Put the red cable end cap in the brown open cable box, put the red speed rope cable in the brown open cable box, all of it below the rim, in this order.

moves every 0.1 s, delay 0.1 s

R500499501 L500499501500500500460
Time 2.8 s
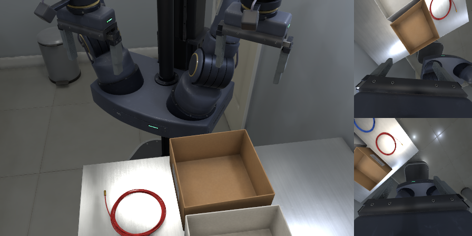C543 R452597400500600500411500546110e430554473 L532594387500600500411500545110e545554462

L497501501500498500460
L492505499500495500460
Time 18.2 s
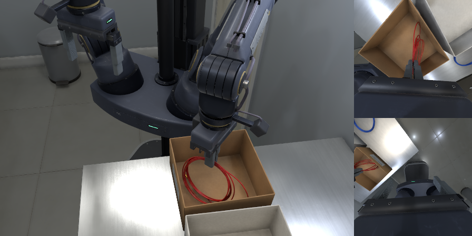C543 R452597399500600500411500546110e429554473 L517640367500600500442500419003e547556435

L520511525
L519514523
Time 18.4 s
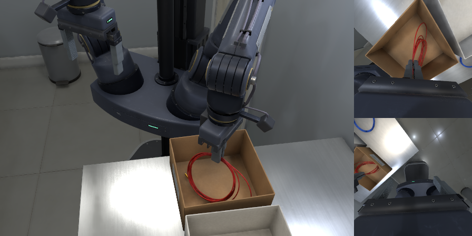C543 R452597400500600500411500546110e429554473 L521642372500600499442499419003e548555440

L516518519
L513522515
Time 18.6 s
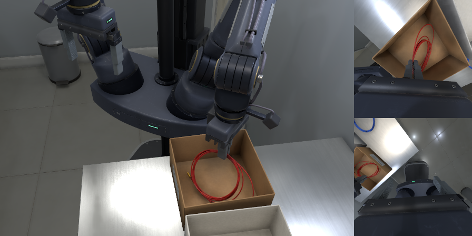C543 R452597400500600500411500546110e430554473 L525646377500600499442499419003e549555445

L509525511
L505526507
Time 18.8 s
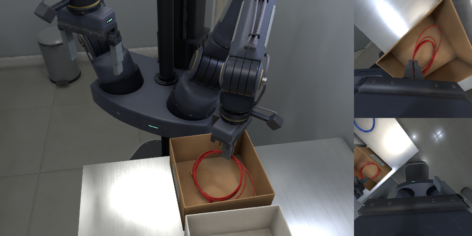C543 R452597400500600500411500546110e430554473 L528650380500600500442500419003e549555446

L502527503
L499525501
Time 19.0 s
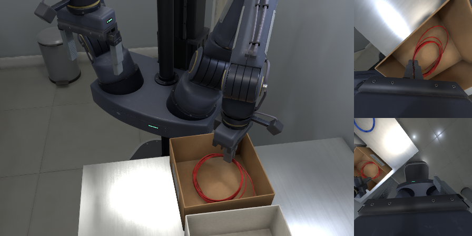C543 R452597400500600500411500546110e430554473 L529656381500600500442500419003e549555445

L498519499
L499513500
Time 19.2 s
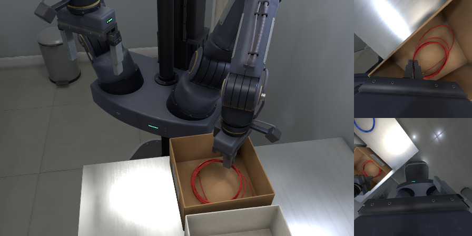C543 R452597400500600500411500546110e430554473 L529661381500600500442500419003e548555441

L500506500
hold
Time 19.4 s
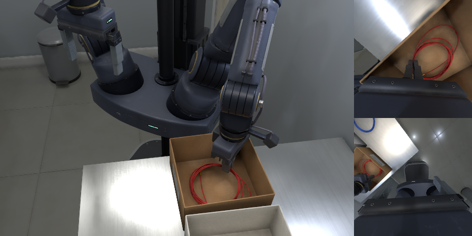C543 R452597399500600500411500546110e430554473 L529665381500600500442500419003e548555438

hold
hold
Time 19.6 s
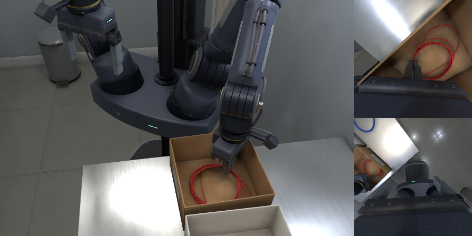C543 R452597400500600500411500546110e430554473 L529665381500600500442500419003e548555438

L499499502500500500532
hold
hold
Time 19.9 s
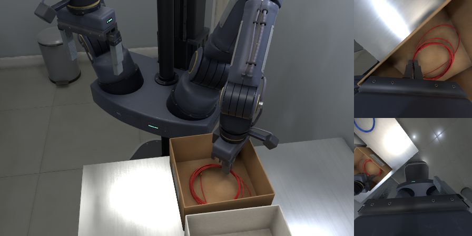C543 R452597400500600500411500546110e430554473 L529665381500600500442500419003e548555438

L500499501
hold
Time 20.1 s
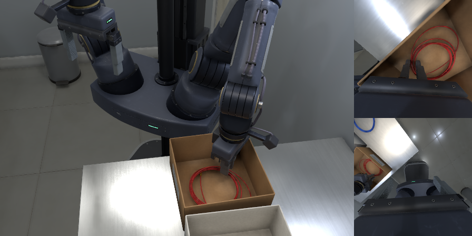C543 R452597400500600500411500546110e430554473 L529665381500600500442500419030e548555438

hold
L500495501
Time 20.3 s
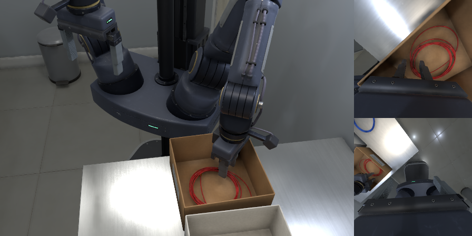C543 R452597400500600500411500546110e430554473 L529665381500600500442500419035e548555438

L500487501
L500475501
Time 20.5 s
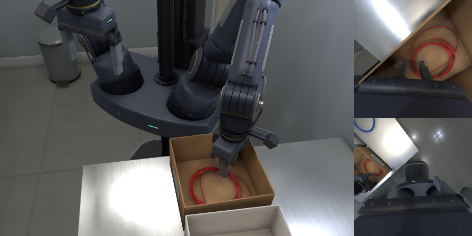C543 R452597399500600500411500546110e430554473 L529664381500600500442500419035e548555438

L500463501
L499453501
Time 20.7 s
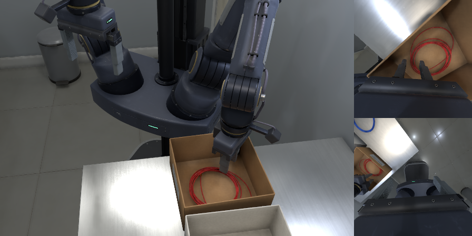C543 R452597400500600500411500546110e430554473 L529658381500600500442500419035e548555441

L499448501
L499446501
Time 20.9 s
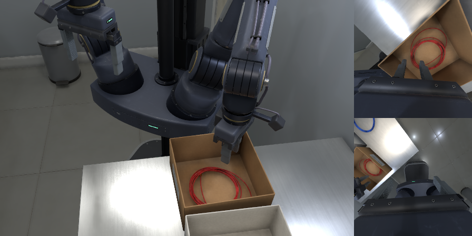C543 R452597400500600500411500546110e430554473 L529645381500600499442499419035e549555450

L499446502
L500448501
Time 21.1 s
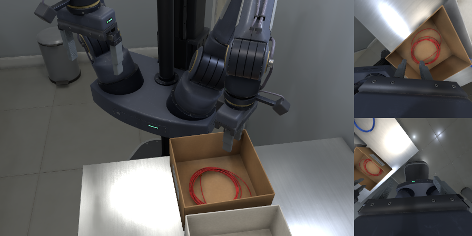C543 R452597400500600500411500546110e430554473 L529637381500600499442499419035e550555452

L500455501
L499465501
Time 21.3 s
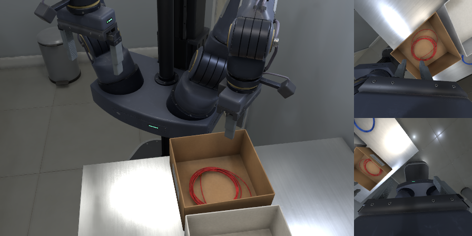C543 R452597400500600500411500546110e430554473 L529627381500600499442499419035e550555455

L499475501
L500485501
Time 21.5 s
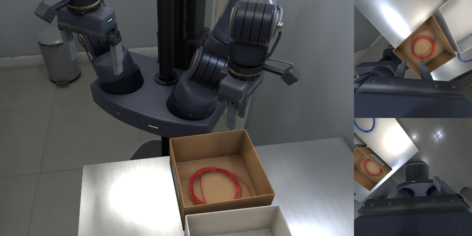C543 R452597400500600500411500546110e430554473 L529620381500600499442499419035e551555456

hold
hold
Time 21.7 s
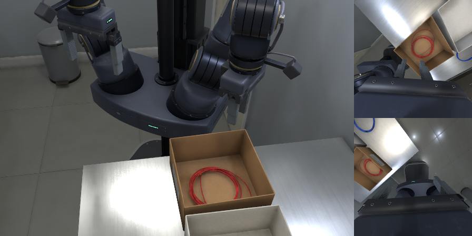C543 R452597400500600500411500546110e430554473 L529618381500600500442500419035e551555456

hold
hold
